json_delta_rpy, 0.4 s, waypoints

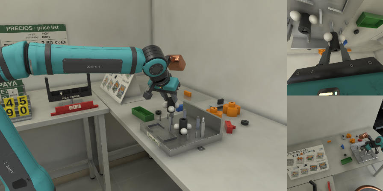R 515 186 151, 38 48 -79, -78 62 0, 31. Camera 341 -631 446, 7 94 -32, 100 -9 -3

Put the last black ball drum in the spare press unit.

{"arm": {"position": {"x": -0.1, "y": 1.9, "z": -21.5}, "rotation": {"roll": 0.1, "pitch": -0.4, "yaw": 0.4}, "grip": 0.19}}
